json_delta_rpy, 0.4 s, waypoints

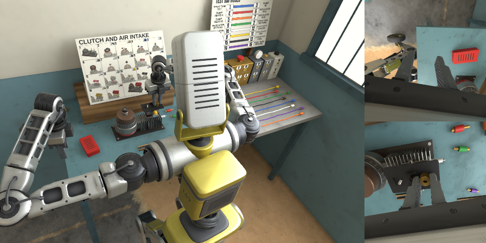R 477 -73 908, 0 0 -100, 1 -100 0, 18. L 285 375 976, 0 0 -100, 97 -26 0, 38. Base. Camera -381 362 1696, 60 -42 -68, -49 -87 10

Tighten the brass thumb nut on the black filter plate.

{"right": {"position": {"x": 0.0, "y": 0.1, "z": 2.5}, "rotation": {"roll": 0.0, "pitch": 0.0, "yaw": -46.2}, "grip": 0.00}, "base": {"forward": 0.1, "left": 0.0, "turn_left": 0.0}}
